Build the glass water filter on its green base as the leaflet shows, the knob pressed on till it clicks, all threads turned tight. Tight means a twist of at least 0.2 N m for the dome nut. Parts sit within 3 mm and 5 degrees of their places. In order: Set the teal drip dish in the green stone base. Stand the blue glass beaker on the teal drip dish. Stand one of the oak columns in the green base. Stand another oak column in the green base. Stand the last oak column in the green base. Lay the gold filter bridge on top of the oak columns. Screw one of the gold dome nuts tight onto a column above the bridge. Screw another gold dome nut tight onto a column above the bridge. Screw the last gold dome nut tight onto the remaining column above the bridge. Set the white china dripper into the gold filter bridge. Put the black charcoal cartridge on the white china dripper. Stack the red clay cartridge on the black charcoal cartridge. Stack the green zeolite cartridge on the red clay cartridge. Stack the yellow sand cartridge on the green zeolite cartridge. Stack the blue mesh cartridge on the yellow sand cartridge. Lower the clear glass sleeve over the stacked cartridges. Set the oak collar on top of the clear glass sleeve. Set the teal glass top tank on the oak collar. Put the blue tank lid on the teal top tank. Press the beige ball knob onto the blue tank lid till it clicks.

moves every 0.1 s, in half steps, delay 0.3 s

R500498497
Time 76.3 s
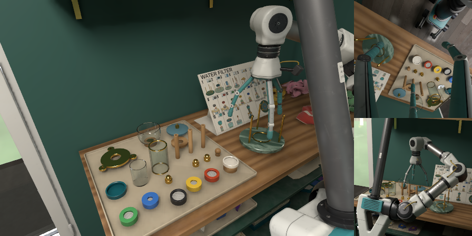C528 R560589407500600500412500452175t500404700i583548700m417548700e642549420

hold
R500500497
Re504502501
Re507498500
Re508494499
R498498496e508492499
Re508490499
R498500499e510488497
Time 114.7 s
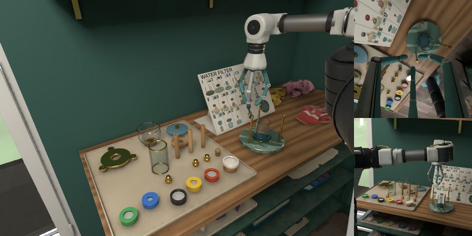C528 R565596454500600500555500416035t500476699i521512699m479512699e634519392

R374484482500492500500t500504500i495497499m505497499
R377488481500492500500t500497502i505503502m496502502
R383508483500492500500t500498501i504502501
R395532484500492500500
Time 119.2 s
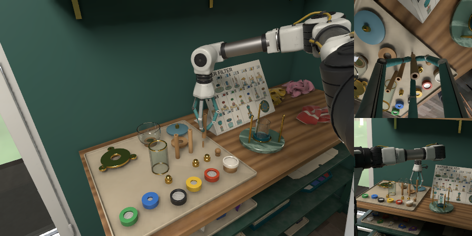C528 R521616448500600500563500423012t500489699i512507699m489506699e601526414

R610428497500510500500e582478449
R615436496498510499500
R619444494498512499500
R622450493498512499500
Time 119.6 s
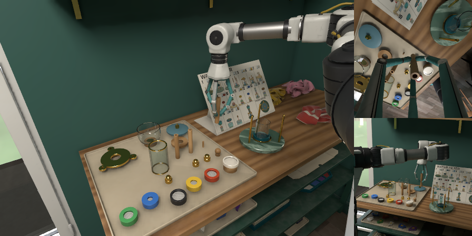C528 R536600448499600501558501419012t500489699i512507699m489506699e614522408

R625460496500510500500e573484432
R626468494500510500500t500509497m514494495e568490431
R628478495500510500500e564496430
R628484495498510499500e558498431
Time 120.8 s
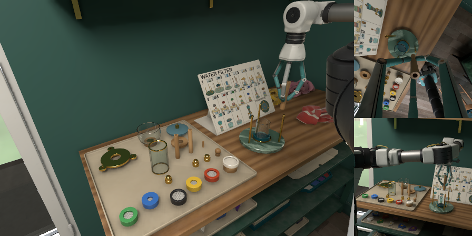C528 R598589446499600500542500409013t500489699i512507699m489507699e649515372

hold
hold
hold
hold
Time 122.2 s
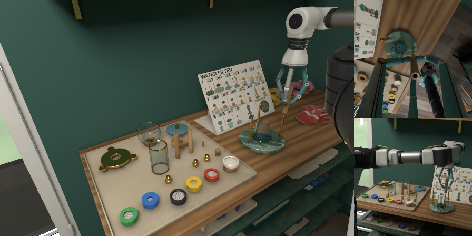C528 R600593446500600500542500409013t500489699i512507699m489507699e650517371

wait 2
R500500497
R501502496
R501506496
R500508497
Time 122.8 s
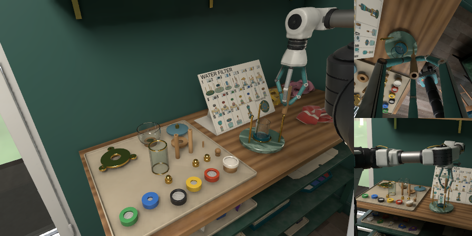C528 R599593446500600500542500409013t500488699i512507699m489507699e650517371

R497508498
R497508498
R497510498
R498508499
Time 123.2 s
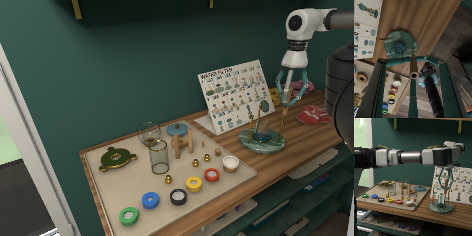C528 R600594446500600500542500409013t500488699i512507699m489507699e650517371

hold
hold
R497498498
hold
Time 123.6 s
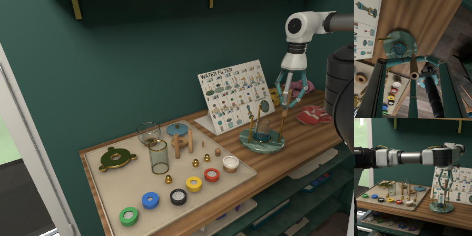C528 R600596446500600500542500409013t500488699i512507699m489507699e650518371

hold
R497500498
R497504498
R497506498i489494495
R496508499
R496508499
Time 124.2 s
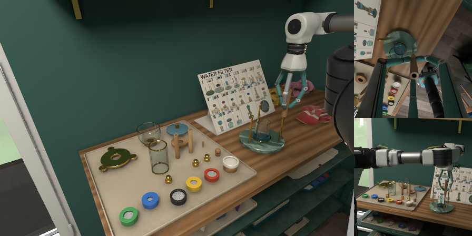C528 R600597446500600500542500409013t500488699i512507699m489507699e650518371

R496514499
R497532500t501507498i488493496m511495496e496522512
R497552500t500506498i489494496m509496496e497526510
R498574499e496534512
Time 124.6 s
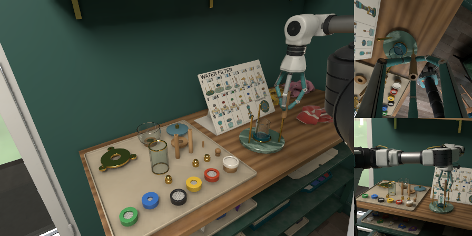C528 R599598446500600500542500409013t500488699i511507698m489507699e650518371

R497592498m509496497e494538515
R497600498e493540517
R498596499e493542517
R498578499
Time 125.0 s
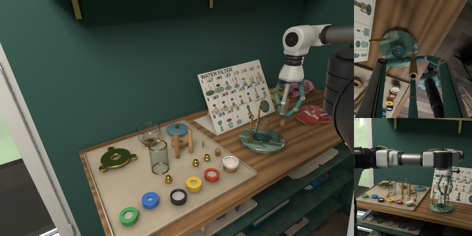C528 R600609446500600500542500409013t500488699i512507698m489506699e650522372

R497558498
R497532498
hold
hold
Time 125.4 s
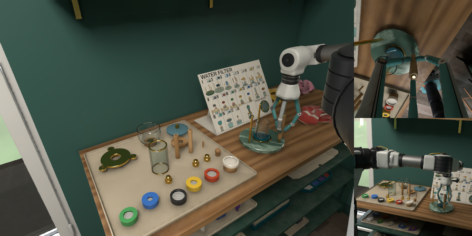C528 R600625446500600500542500409013t500488699i512507698m489507699e649528374

hold
Rt500504499i492495498m507497498
Rt500501499i497498499m502499499
Rt500499500i501500500m499500500
Rt500499500i501501500m499501500
Rt500498500i501501500m498501500
Rt500497500i502501500m498501500
Rt500493500i505503500m495503500
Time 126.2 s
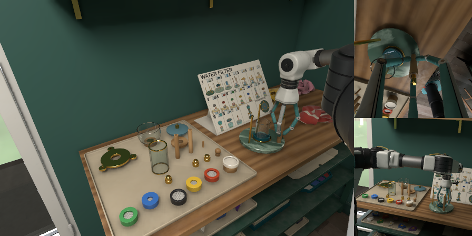C528 R599628446500600500542500409015t500487699i513508699m488507699e649529375

hold
Ri503501500
hold
Rm499500500
hold
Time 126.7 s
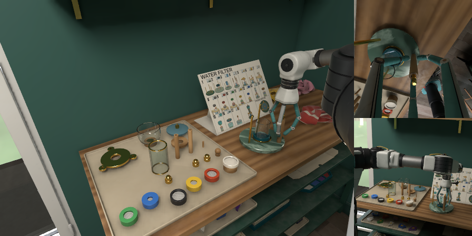C528 R599628446500600500542500409027t500481699i518510699m484510699e648529375

hold
R497472498t500499500
R497444498
R498410496e502476497
R497388498e504468491
R494374498500498500500e500466497
R487370498500496500500e494460501
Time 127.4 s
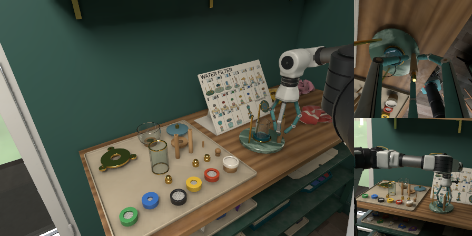C528 R600624446500600500542500409030t500479699i518510699m482510699e649528374

R464374495500494500500e486462515
R440388493498492499500e479466529
R412416492498492499500e467476548
R390448491498492499500e458486561
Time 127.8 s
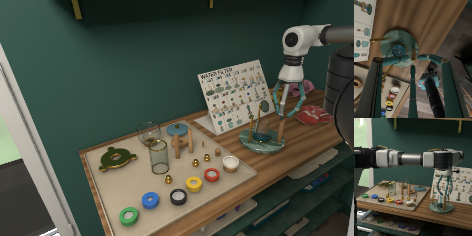C528 R599604446500600500542501409030t500479699i518510699m482510699e650521372

R374480489500492500500e448496571
R368502490500492500500e441504576
R367514488500492500500e437512578
R368520490500492500500e433516577
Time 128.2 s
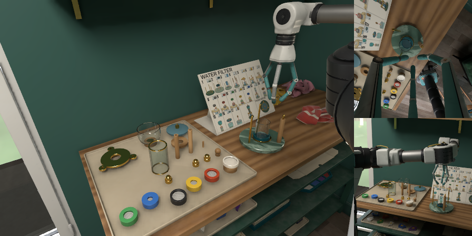C528 R586588445500600500547500411030t500479699i518510699m482510699e645516378

R370522488500492500500e426516577
R370522488500492500500e420518575
R368522487500492503500e415520571
R370522488500492503500e410524568
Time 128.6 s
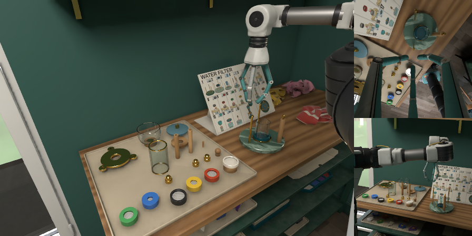C528 R563590444500600500551500414030t500479699i518510699m482510699e635516391

R370522488502492501500e405524564
R370520488500492500500e396530563
R371520486500492500500e394530556
R375522487500492500500e394534549
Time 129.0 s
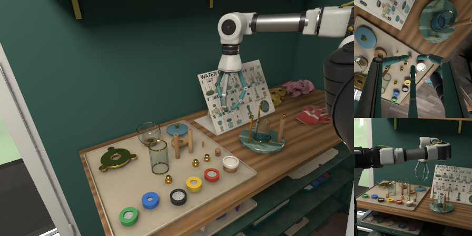C528 R540594442500600500555500417030t500479699i518510699m482510699e620520404

R392528487502492501500
R413534490502494501500
R446538492
R476536495502498501500
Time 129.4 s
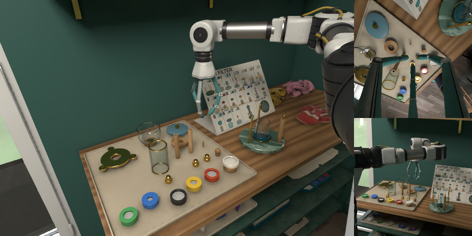C528 R517598441501600499559499419030t500479699i518510699m482510699e602525414

R495524496502498501500
hold
hold
hold
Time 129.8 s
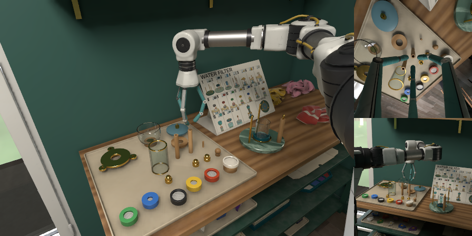C528 R505605440501600500561499421030t500479699i518510699m482510699e591529418

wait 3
R504496495
R505496496
hold
hold
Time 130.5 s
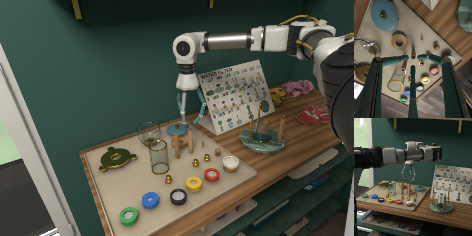C528 R505607440500600500562500422030t500479699i518510699m482510699e591529418

hold
R501520496
R502544497
R501570498
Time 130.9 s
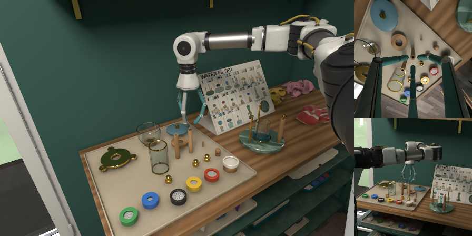C528 R505607440500600500562500422030t500479699i518510699m482510699e592529417

R501584498
R501586498
R502580497t500502500i498499500m502499500
R502562497t500505500i497498500m504498500
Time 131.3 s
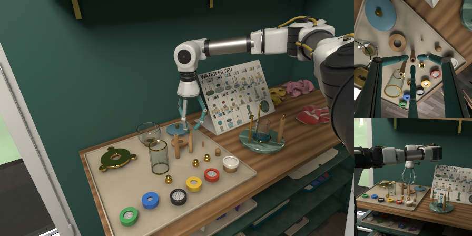C528 R505615440500600500562500422030t500479699i518510699m482510699e591529418

R501546496i497498500
R501524496t500504500i497498500m504498500
Rt500504500i497498500m504498500
Rt500504500i497498500m504498500
